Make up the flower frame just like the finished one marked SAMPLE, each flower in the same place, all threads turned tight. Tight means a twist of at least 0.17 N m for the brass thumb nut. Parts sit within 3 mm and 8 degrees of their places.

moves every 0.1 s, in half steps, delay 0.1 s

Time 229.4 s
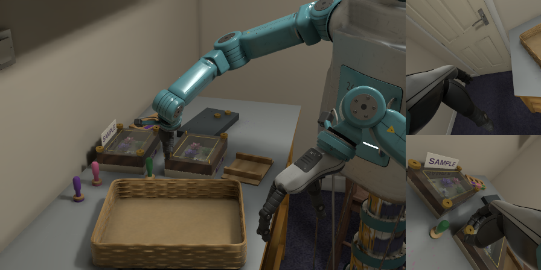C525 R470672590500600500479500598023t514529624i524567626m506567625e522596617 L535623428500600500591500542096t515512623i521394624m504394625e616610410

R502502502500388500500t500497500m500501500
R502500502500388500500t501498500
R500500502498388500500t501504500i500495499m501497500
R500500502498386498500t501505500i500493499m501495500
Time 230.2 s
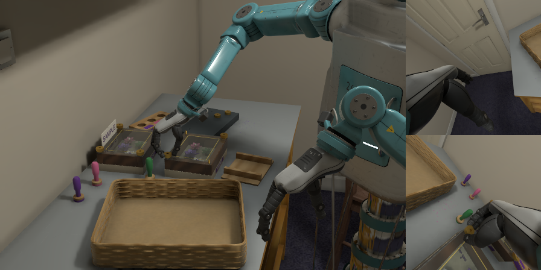C525 R471672590500600501400500491021t515530624i524566626m506566626e536583639 L535623428500600500591500542096t515512623i521394624m504394625e616610410

Rt502520493i499489496m499490495
Rm499490496
Ri498489497m500489496
R498498500500510500500t501514496i499492498m500491497
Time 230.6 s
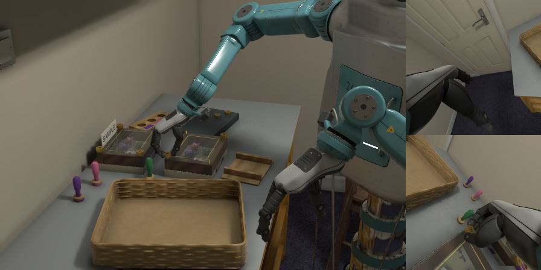C525 R471672590500600500400500490017t516533623i524564625m506565625e536583639 L535623428500600500591500542096t515512623i521394624m504394625e616610410

R498498500500548500500t501517495i498491498m500490497e482508483
R498500498500588500500t501518494i498490497
R498500498500610500500t502520493m500490496
R500500500500614500500t503523491i498489496m500489495
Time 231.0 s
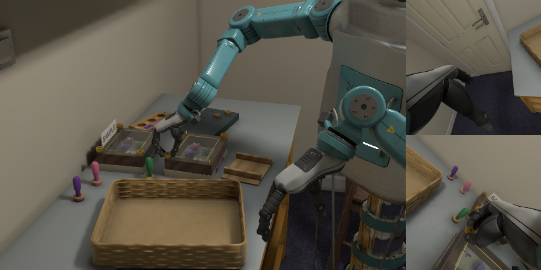C525 R471672590500600500405500533017t514532624i524563625m506564625e532586635 L535623428500600500591500542096t515512623i521394624m504394625e616610410

R500500500502614500500t504526490i498488496m500487495
R500500500502616500500t505527489i498487495m499487494e456536421
R500500500502616500500
R500500500502614500500t505525489
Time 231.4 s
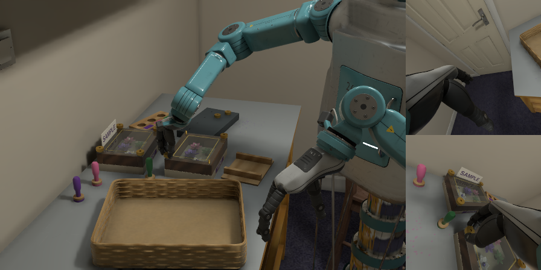C525 R470672590500600499462500592016t514533624i524563625m506564625e524594621 L535623428500600500591500542096t515512623i521394624m504394625e616610410

R500500500502612500500
R500498500500604500500t503519493i498491497m500491496
R502498500500566500500t501506498i499497499m500497499
R502498500500516500500t499499500i499500500m500501500
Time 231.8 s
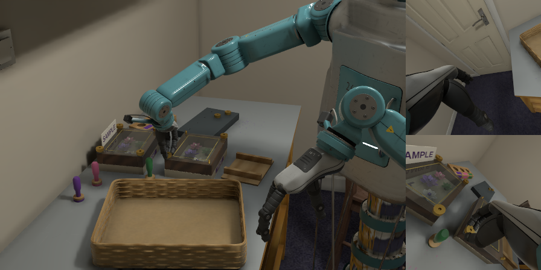C525 R470672590500600500537500593016t515533623i524564625m505564625e518601605 L535624428500600500591500542096t515512623i521394624m504394625e616610410

R500498502500456500500t500499500i500501500m500501500e506488529
R500500502500410500500t500499500i500501500m500502500
R502500502500390500500t500498500i500502500m500503500
R502502502500386500500t499498500i500503500m500503500
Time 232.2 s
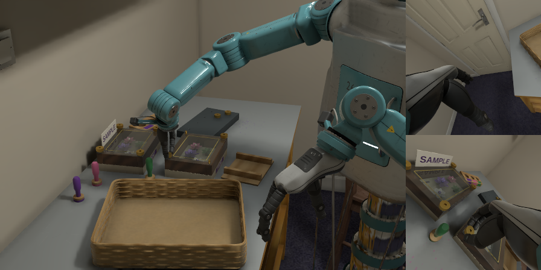C525 R470672590500600500489500599022t515530624i524566625m505566625e520598613 L535623428500600500591500542096t515512623i521394624m504394625e616609410

R500500502500386500500t499498500i500502500m500502500e530462580
R502500500500386500500t499498500i500500499m500500499
R502500500498386500500t500499500i500499500m500499500
R502500502498386500500t501501501i500498501m501499501
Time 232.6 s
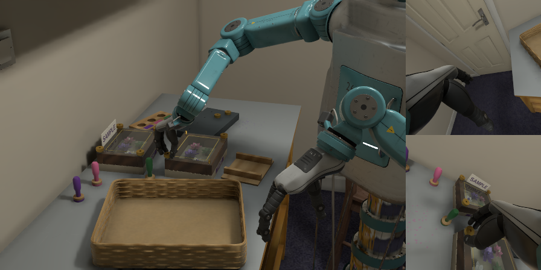C525 R471672590500600500419500559025t514527624i524567625m505568624e528590629 L535623428500600500591500542096t515512623i521394624m504394625e616610410

R500500502498386500500t501503501i500498501m501497501
R500500502498392500500t501504500i500495500m501496500
R500498502498430500500t500504500i500495500m501495500
R500498500498480500500t500506498i500496499m500498499
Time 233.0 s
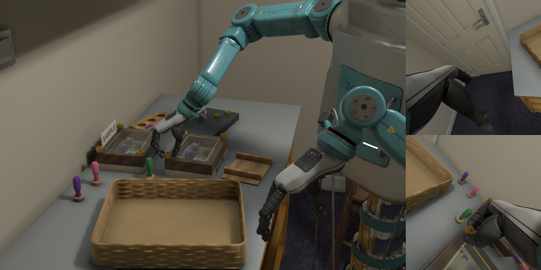C525 R471672590500600500400500496020t515530624i524565626m506565625e534584637 L535623428500600500591500542096t515512623i521394624m504394625e616610410

R500500498500532500500t501517495i499491497m500493497
R500500498500568500500t503527489i498486495m499488494e476516474
R498498498500584500500
R498498500500588502500t505526490i497486495m499486494
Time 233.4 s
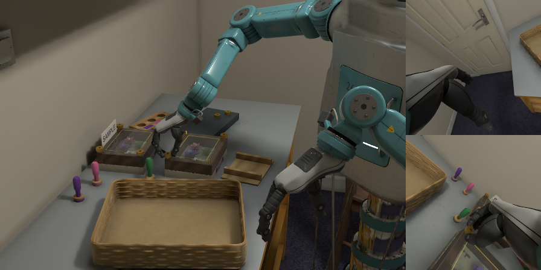C525 R471672590500600500403500524016t513533624i525563625m506564625e533585636 L535623428500600500591500542096t515512623i521394624m504394625e616609410

R498498500500590502500t506525490
R498498500502590500500t506524491i497488496m500487495
R498498500502588500500t507520493i498490497m500490496
R500498500502582500500t505515495i498493498m499492497e471522445
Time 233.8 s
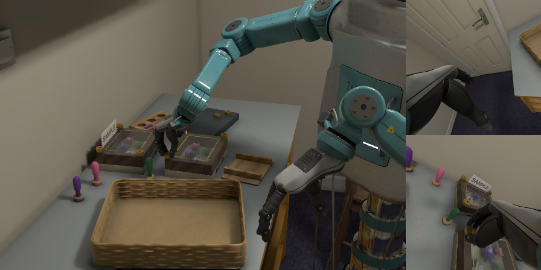C525 R471672590500600500437500578016t512532624i524562625m507564625e526592626 L535624428500600500591500542096t515512623i521394624m504394625e616609410

R500498500500552500500t502505499i499498499m499497499
R502498500500514500500t501500500i500501500m499500500
R502496502500468500500t502499500i500501500m500501500
R500496502500432500500t502498500i500501500m500502500
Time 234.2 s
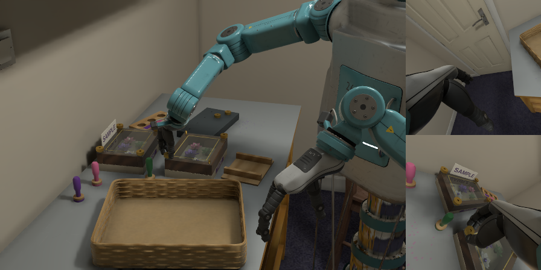C525 R471672590500600500460500592019t511531624i525564625m506565625e522595618 L535623428500600500591500542096t515512623i521394624m504394625e616609410

R500494500500414500500t501498500i500501500m500502500
R502496500500412500500t501495500i500504500m500504500
R502498502500412500500t502496500m500502500
R500498502500410500500i499503500
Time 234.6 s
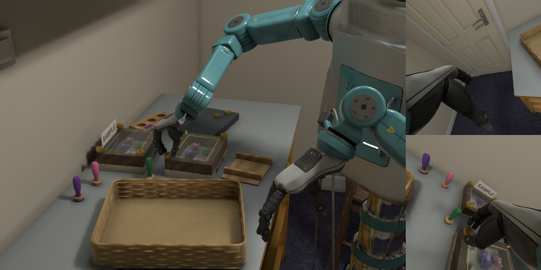C525 R471671590500600500411500546027t513526624i525567625m506569625e530588632 L535623428500600500591500542096t515512623i521394624m504394625e616609410

R500498502500410500500t502499500
R502500500498416500500
R500500500498448500500
R500498500498480500500
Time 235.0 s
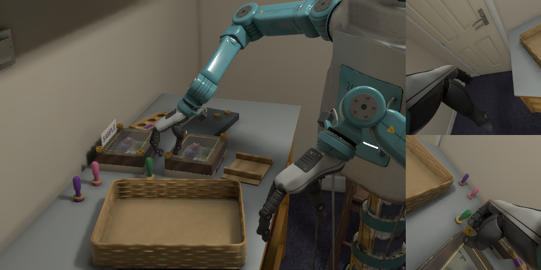C525 R471671590500600501400500495029t515525624i524568626m506569625e535584638 L535623428500600500591500542096t515512623i521394624m504394625e616609410

hold
Rt500502500i500497500m501497500
Rt500504500i500495500m501495500
Ri500495500m500495500
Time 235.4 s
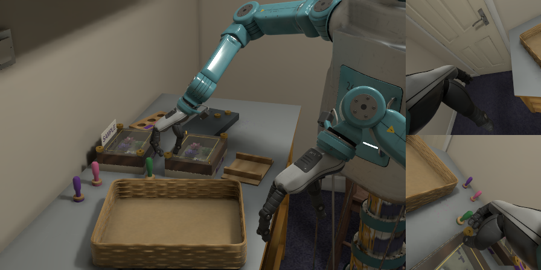C525 R471671590500600500400500491026t515526624i524567626m506567625e536583639 L535623428500600500591500542096t515512623i521394624m504394625e616609410

Rt500504500i500494500m500495500
Rt500503501i500494500m500495500
Rt500503501i500494500m500499500
Rt500501500i500500499
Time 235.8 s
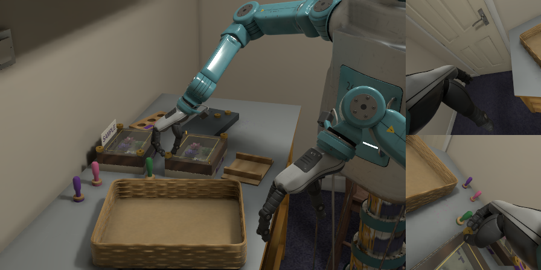C525 R471670590500600500400499491017t515530625i524561626m507563626e536583639 L535623428500600500591500542096t515512623i521394624m504394625e616609410

R502502502t501506498i499496498m499495498
hold
Rt501507498i499494499m500493498
hold
hold
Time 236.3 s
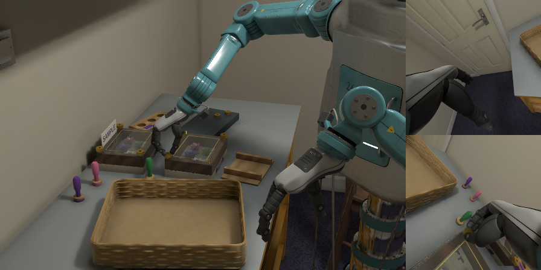C525 R471670590499600500400499491010t516534623i523558625m506561626e536583639 L535623428500600500591500542096t515512623i521394624m504394625e616609410

Rt500503499i500497499
Rt500503499i500497499
Rt500504499i499496499m500494498
R502504500500504500500t500506499
R504506499500526498500t500507498i499495498m499493497e487504488
R504508499500552498500
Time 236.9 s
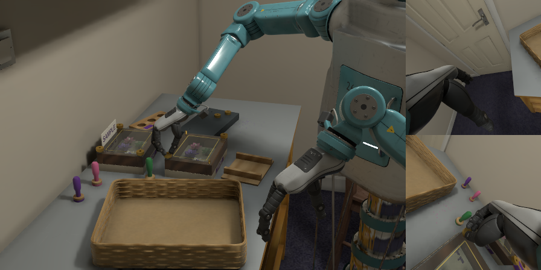C525 R470670590499600500400499494008t515536623i523557625m507561626e536583639 L535623428500600500591500542096t515512623i521394624m504394625e616609410

R504510499502564498500t502508497i499495498m499492496
R506512501502568498500t503510497
R506514501500566498500t504511496i499495498m500491496
R507514503502564498500
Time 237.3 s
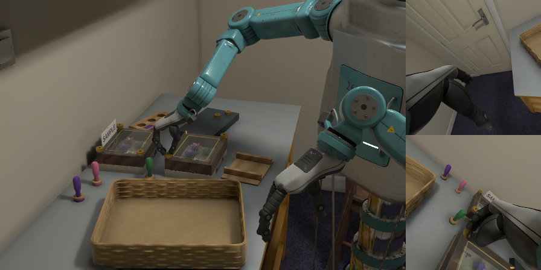C525 R470670590499600499408499539007t511537623i524555624m506562626e531586634 L535624428500600500591500542096t515512623i521394624m504394625e616609410

R507514503502562498500t506512496i499495498m499489496
R509514502502560498500t507513496
R509514502500560498500t508514495i498494498
R508514500499556496500e478518462
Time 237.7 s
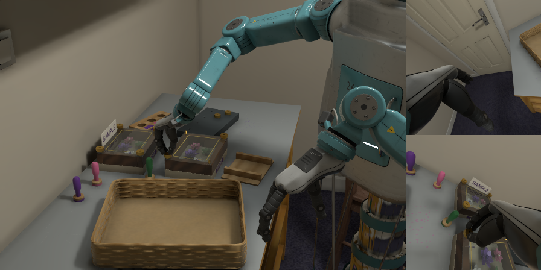C525 R470670590499600500433499574006t509537622i524555624m507562625e527591627 L535624428500600500591500542096t515512623i521394624m504394625e616609410

R508514500499542496500t508516494i498493497m499487495
R510514500501526496500
R510514500500520498500t508514496i498495498m499488496
R510514500500518498500t508510497i498497499m499490497
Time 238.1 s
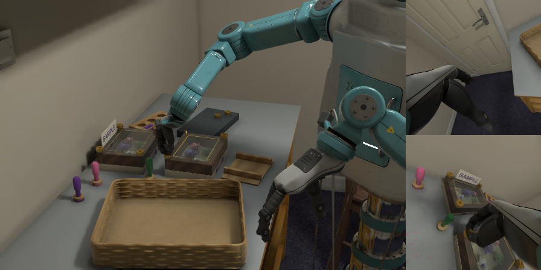C525 R470670590499600500456499590006t508537622i524553624m507562625e523594620 L535624428500600500591500542096t515512623i521394624m504394625e616610410

R510514500499518496500t508508498i499498499m499491497
R510514500499518496500t508509497i499497499
R512514500499516496500t508511497m499490497
R510514498500516498500
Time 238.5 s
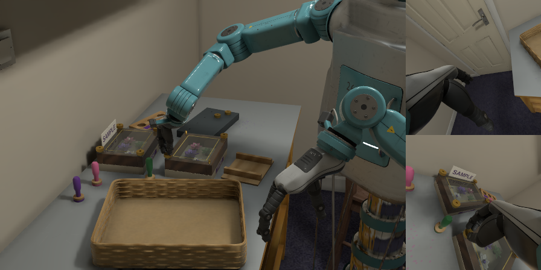C525 R470670590499600500466499594006t510537622i524555624m507562625e522595618 L535623428500600500591500542096t515512623i521394624m504394625e616610410

R508514498500516498500t507513496i498495498m499489496
R508514498499516496500
R508514498499514496500t507514495i498494498
R510514498499516496500t508515494m498488495
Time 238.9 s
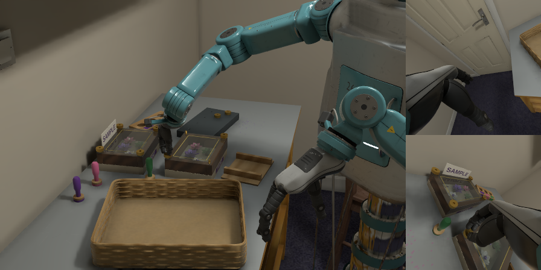C525 R470670590499600501475499597006t509537622i524554624m508562625e521596616 L535623428500600500591500542096t515512623i521394624m504394625e616610410

R510514498498526498500t508516494i498493497m498487495
R510514498498532498500t509517494
R509514496499528496500t509518493m499486494
R509514496499518496500t510519493i498492497
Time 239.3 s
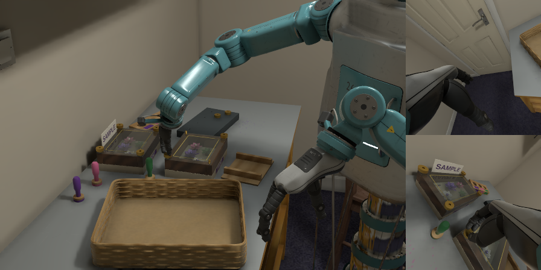C525 R470670590499600501495499600005t507537622i524554624m507562625e520598612 L535623428500600500591500542096t515512623i521394624m504394625e616609410

R509514496499514496500
R509514496500512498500t511521492m498485494
R509514496498512498500t511522491i497492496
R509514496498514498500i497491496m497484493
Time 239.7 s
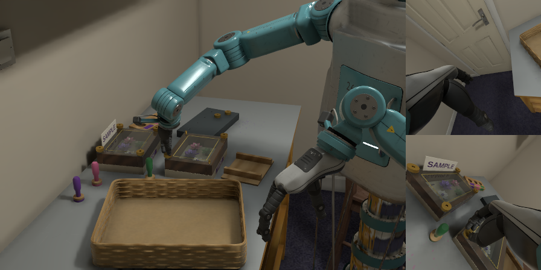C525 R470670590499600501502499600005t506538622i524553624m508562625e520598611 L535623428500600500591500542096t515512623i521394624m504394625e616609410

R509514494499522496500t511523490
R509514494499528496500
R509514494498524498500
R511514494498518498500
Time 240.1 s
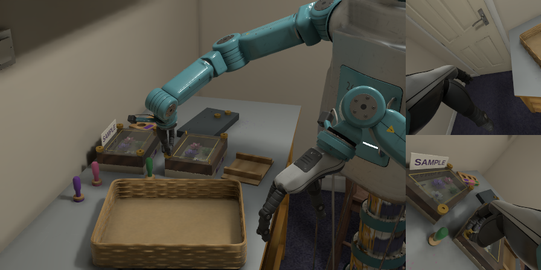C525 R469670591499600501517499599004t505538622i524552624m506561624e519599608 L535623428500600500591500542096t515512623i521394624m504394625e616609410

R511514494498514498500
R509514492497514496500e498502488
R500500500500496500500e500500502
hold
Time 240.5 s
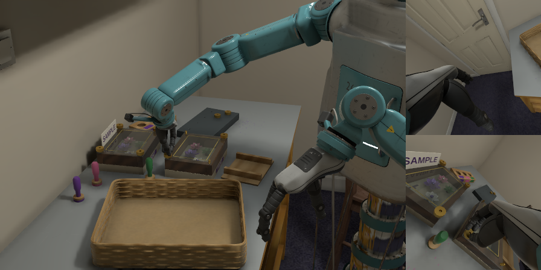C525 R469670591499600501525499597003t504538622i524551623m506561624e518600606 L535623428500600500591500542096t515512623i521394624m504394625e616610410

hold
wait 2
Rt513521492i498494497m500487495
Rt512508498i499503500m500495498
Rt509494501i500512501m501504500
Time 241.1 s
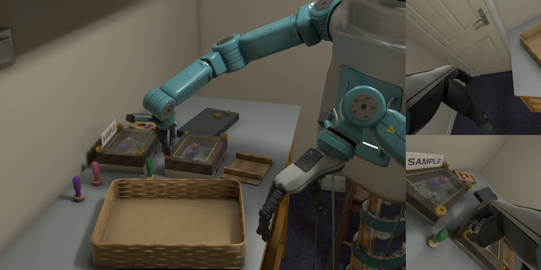C525 R469670591499600501521499598004t504538622i524551624m506561624e519600607 L535623428500600500591500542096t515512623i521394624m504394625e616609410

Rt508488503i501514502m501507501
Rt509487502i500514502m501508501
Rt506488502i500507501m500505501
hold
